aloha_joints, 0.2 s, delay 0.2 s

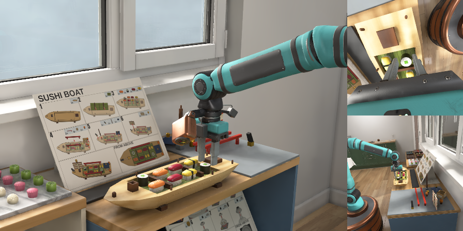R joints -4 -2 115 0 67 -92, 610 43 80, 0 0 -100, -99 -11 0, 38. Camera -448 1062 596, 74 -62 -25, -64 -77 2
[-0.076, -0.032, 1.999, 0.003, 1.174, -1.604, 0.34]

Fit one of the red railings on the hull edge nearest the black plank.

[0.066, 0.051, 1.874, 0.001, 1.217, -1.746, 0.34]
